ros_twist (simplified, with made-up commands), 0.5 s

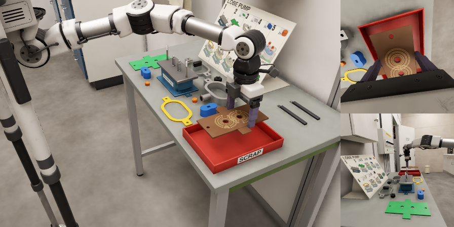R 580 -570 99, 0 -1 -100, -34 -94 0, 92. Camera -76 -941 633, 56 58 -58, 70 -71 -3

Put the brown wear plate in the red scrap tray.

twist: {linear: {x: 0.001, y: 0.001, z: -0.104}, angular: {x: 0.00, y: 0.00, z: 0.00}}
gripper: {position: 0.082}
